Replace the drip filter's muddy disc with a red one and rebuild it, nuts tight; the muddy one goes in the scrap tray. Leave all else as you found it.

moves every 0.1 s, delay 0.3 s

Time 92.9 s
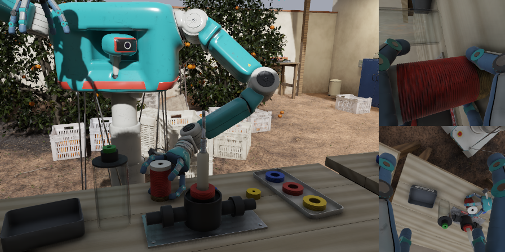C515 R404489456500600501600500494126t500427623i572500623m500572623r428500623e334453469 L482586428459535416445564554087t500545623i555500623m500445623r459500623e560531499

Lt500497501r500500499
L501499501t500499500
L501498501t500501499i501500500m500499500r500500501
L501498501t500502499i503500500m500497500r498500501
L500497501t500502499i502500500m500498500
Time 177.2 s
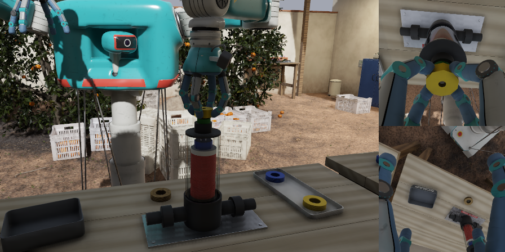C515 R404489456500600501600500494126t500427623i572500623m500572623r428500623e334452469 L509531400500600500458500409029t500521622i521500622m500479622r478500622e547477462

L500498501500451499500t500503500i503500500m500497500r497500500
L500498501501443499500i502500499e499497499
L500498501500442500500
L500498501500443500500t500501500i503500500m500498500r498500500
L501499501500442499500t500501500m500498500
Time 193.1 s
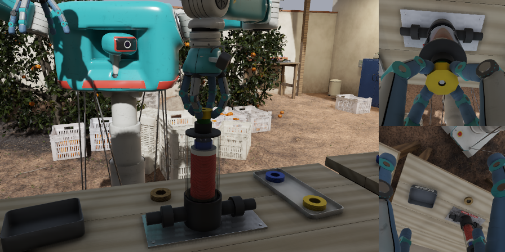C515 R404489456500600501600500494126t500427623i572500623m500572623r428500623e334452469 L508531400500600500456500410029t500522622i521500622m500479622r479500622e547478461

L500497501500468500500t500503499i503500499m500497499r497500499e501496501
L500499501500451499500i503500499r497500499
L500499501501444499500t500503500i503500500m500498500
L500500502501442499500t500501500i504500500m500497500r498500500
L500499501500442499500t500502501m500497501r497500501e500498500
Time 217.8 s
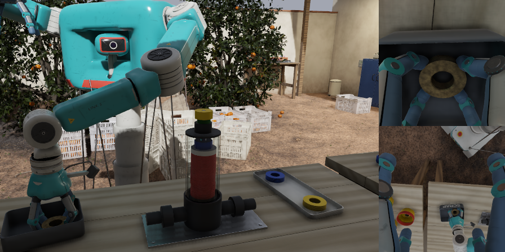C515 R378489473500600501590500457126t500427623i572500623m500572623r428500623e318453512 L428592393500600500593500463046t500531622i530500622m500472622r471500622e485514432

L500498501t500503500i503500500m500497500r497500500
L501490501t500504500i503500500m500497500r497500500
L501480500t500507500i507500500m500491500r492500500
L501468500t500505501i506500500m500492500
L500460501t500502501r495500500
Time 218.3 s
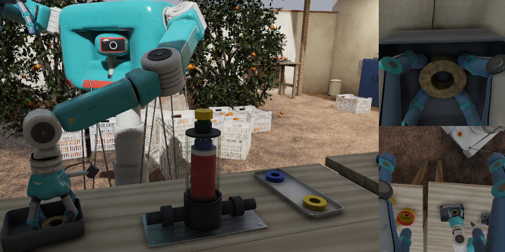C515 R378489473500600501590500457126t500427623i572500623m500572623r428500623e318453512 L428592393500600500593500463051t500534622i532500623m500470622r469500622e485514432

L500457501m500497501r498500501
L501459500
L501468501
L500478501
L500489501
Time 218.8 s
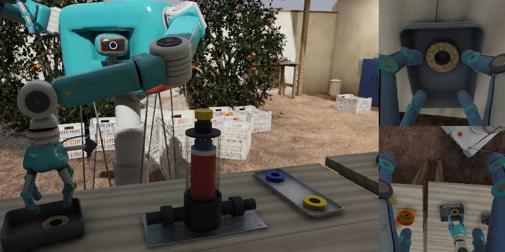C515 R378489473500600501590500457126t500427623i572500623m500572623r428500623e318453512 L428575393500600500593500463065t500539623i539500623m500461623r461500623e490506428

L500495500
hold
hold
hold
hold
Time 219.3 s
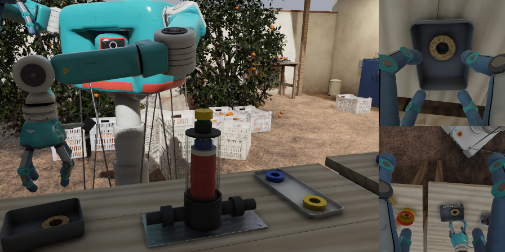C515 R378489473500600501590500457126t500427623i572500623m500572623r428500623e318453512 L428565393500600500593500463065t500539623i539500623m500460623r461500623e492502426

hold
hold
hold
hold
hold
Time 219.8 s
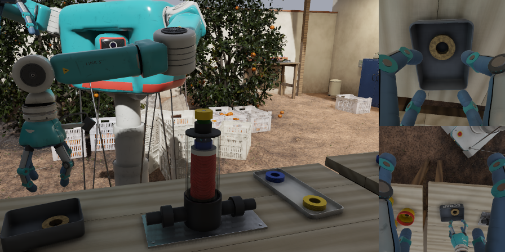C515 R378489473500600501590500457126t500427623i572500623m500572623r428500623e318453512 L428565393500600500593500463065t500539623i539500623m500460623r461500623e492502426

hold
hold
hold
hold
hold
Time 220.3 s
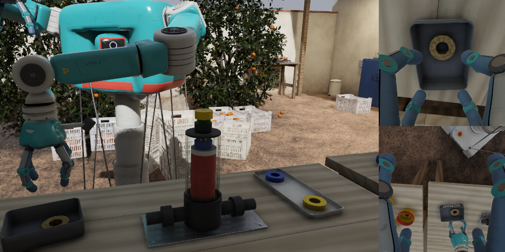C515 R378489473500600501590500457126t500427623i572500623m500572623r428500623e318453512 L428565393500600500593500463065t500539623i539500623m500460623r461500623e492502426

done
